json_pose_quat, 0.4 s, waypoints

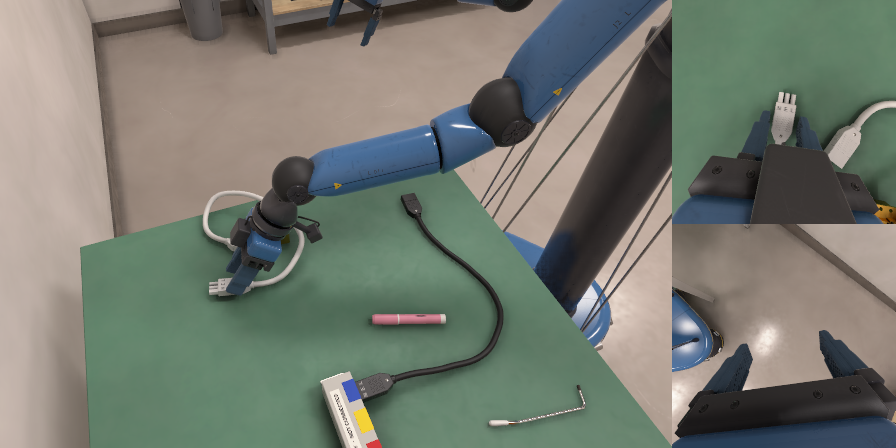R 521 -352 103, 34 13 -93, 86 -43 25, 94. L 664 389 31, 49 26 -83, 25 -96 -15, 39. Base. Camera 444 867 741, 6 -65 -75, -100 -9 -1
{"right": {"position": [0.521, -0.352, 0.103], "rotation": [0.038, 0.827, 0.530, 0.181], "gripper": 0.094}, "left": {"position": [0.664, 0.389, 0.031], "rotation": [0.108, -0.951, -0.102, -0.272], "gripper": 0.039}, "base": [0.000, 0.000, 0.000]}

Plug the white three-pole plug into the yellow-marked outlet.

{"right": {"position": [0.520, -0.352, 0.103]}, "left": {"position": [0.671, 0.392, 0.020]}}
